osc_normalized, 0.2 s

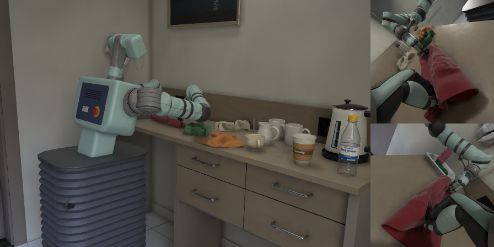R 575 63 869, 0 3 -100, 7 100 3, 0, tips 11 31 104, 18 40 105, 4 40 105. L 619 268 868, 0 0 -100, -3 100 0, 0, tips 12 -31 105, 18 -43 106, 3 -42 106. Base. Camera -797 -1386 1259, 68 70 -20, 72 -70 2

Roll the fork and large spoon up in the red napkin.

[-0.010, 0.000, 0.061, 0.000, 0.000, 0.000, 1.00, 0.000, 0.000, 0.000, 0.000, 0.000, 0.000, 0.000, 0.000, 0.000, -0.019, -0.004, 0.060, 0.000, 0.000, 0.000, 1.00, 0.000, 0.000, 0.000, 0.000, 0.000, 0.000, 0.000, 0.000, 0.000, 0.000, 0.000, 0.000]
